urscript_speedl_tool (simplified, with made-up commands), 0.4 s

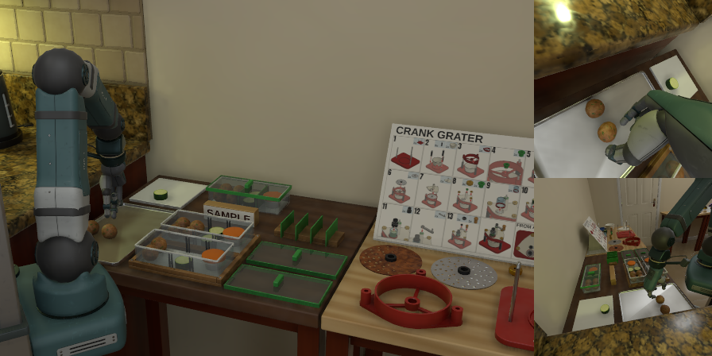R -399 728 1566, -3 89 -46, 5 46 88, 25, tips 15 19 124, 15 75 125, 7 43 74. Base. Camera 797, 0 38 93, 100 1 0

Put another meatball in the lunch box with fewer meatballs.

speedl(in_tool([0.003, 0.005, 0.009, -0.01, -0.02, -0.01]), a=5)
rq_move(185)
set_thumb([0.000, -0.005, 0.000])
set_index([-0.001, 0.005, 0.000])
set_middle([0.000, 0.000, 0.000])
set_base([0.000, 0.000, 0.000])
